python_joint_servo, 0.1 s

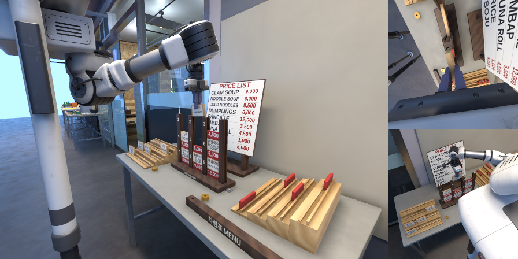R joints 57 106 -78 114 -73 98 -31, 667 4 340, 1 -8 -100, 100 1 1, 9. Torso joints 657. Base. Camera 131 -670 391, 60 78 -18, 79 -61 -1
arm.servo_j([0.996, 1.854, -1.358, 1.993, -1.273, 1.709, -0.543])
arm.gripper.move(0.009)
torso.move(0.657)
base.move(0.000, 0.000, 0.000)

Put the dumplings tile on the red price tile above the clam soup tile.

arm.servo_j([1.028, 1.805, -1.367, 2.014, -1.291, 1.667, -0.558])
arm.gripper.move(0.000)
